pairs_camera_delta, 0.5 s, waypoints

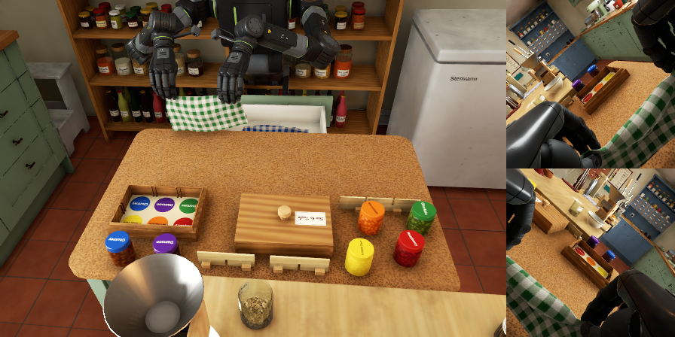R -243 -225 1173, 6 90 43, 8 43 -90, 0, tips 14 44 122, 18 56 125, 4 54 124, -13 50 122, -27 52 109. L -80 -210 1161, -8 90 42, 36 -36 86, 0, tips 16 -43 122, 21 -58 125, 4 -57 124, -12 -53 122, -27 -55 109. Base. Camera 1590, -3 -75 -66

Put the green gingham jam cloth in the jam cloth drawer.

R: position x=+199 y=-12 z=+31 rotation rx=-2.4 ry=+0.2 rz=+0.1 thumb thumb_x=+5 thumb_y=+23 thumb_z=-11 index index_x=+1 index_y=-17 index_z=-7 middle middle_x=+0 middle_y=-6 middle_z=-3 ring ring_x=+0 ring_y=+0 ring_z=+0 little little_x=+0 little_y=+0 little_z=+0 | L: position x=+198 y=-11 z=+31 rotation rx=-1.1 ry=-0.3 rz=+0.3 thumb thumb_x=+3 thumb_y=-22 thumb_z=-12 index index_x=+0 index_y=+14 index_z=-5 middle middle_x=+1 middle_y=+6 middle_z=-2 ring ring_x=+0 ring_y=+0 ring_z=+0 little little_x=+0 little_y=+0 little_z=+0 | base forward=+0 left=+0 turn_left=+0.0
